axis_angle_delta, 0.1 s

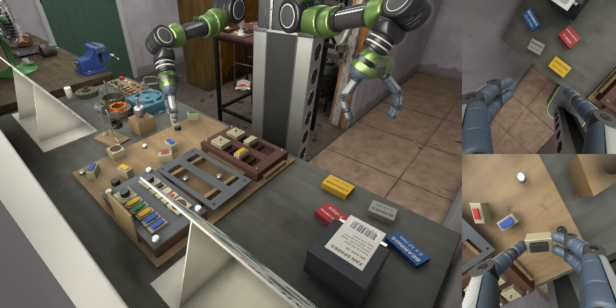R 353 -184 104, 0 0 -100, -61 -79 0, 38, tips 0 -28 145, 12 28 147, -12 28 146. L 231 396 216, 17 27 -95, 39 -90 -19, 80, tips 0 49 146, 12 -48 147, -12 -48 147. Base. Camera 941 479 558, -66 -48 -59, -57 82 -3

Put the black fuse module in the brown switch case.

right position: -1.7 4.8 0.5; rotation: 0.00 0.01 1.00 24.5; gripper: 2.4; thumb: 0.0 1.0 -0.2; index: 0.0 -0.8 -0.2; middle: 0.0 -0.8 -0.2
left position: 0.0 0.0 0.0; rotation: -0.83 -0.56 0.01 0.1; gripper: 8.0; thumb: 0.0 -0.1 0.0; index: 0.0 0.1 0.0; middle: 0.0 0.1 0.0
base: 0.0 0.0 0.0
